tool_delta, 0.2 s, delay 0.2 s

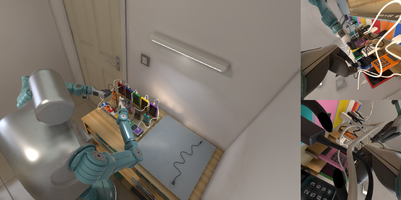R -78 907 860, 61 19 77, -77 -6 63, 0, tips 15 37 106, 19 56 108, 7 43 68. L -241 853 905, 61 27 74, -77 0 63, 3, tips 16 -34 124, 16 -58 126, 6 -45 63. Base. Camera 1843, 6 71 70, 100 -9 0

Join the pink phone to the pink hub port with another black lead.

R482499499501507495509t503493501i499507500m500500504 L500500500500500500497t503474490i504525488m500500501 B500500500
